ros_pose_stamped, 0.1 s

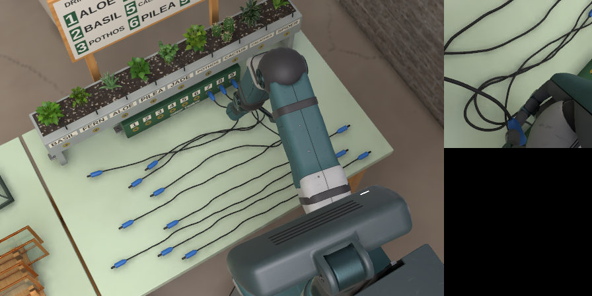R 586 -133 97, 36 -66 -67, 20 75 -63, 3, tips 19 33 107, 19 55 109, 6 45 62. Base. Camera -135 363 1684, 36 -20 -91, -50 -87 -1
pose: {position: {x: 0.5865, y: -0.1331, z: 0.0972}, orientation: {x: 0.028, y: 0.912, z: -0.353, w: 0.206}}
gripper: {position: 0.0026}
thumb: {thumb_x: 0.0190, thumb_y: 0.0326, thumb_z: 0.1073}
index: {index_x: 0.0185, index_y: 0.0554, index_z: 0.1087}
middle: {middle_x: 0.0062, middle_y: 0.0449, middle_z: 0.0624}
base: {forward: 0.0000, left: 0.0000, turn_left: 0.000}

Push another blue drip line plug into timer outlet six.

pose: {position: {x: 0.6053, y: -0.0777, z: 0.0671}, orientation: {x: -0.040, y: 0.912, z: -0.342, w: 0.222}}
gripper: {position: 0.0000}
thumb: {thumb_x: 0.0196, thumb_y: 0.0485, thumb_z: 0.0973}
index: {index_x: 0.0235, index_y: 0.0367, index_z: 0.0949}
middle: {middle_x: 0.0062, middle_y: 0.0447, middle_z: 0.0631}
base: {forward: 0.0002, left: 0.0000, turn_left: 0.000}
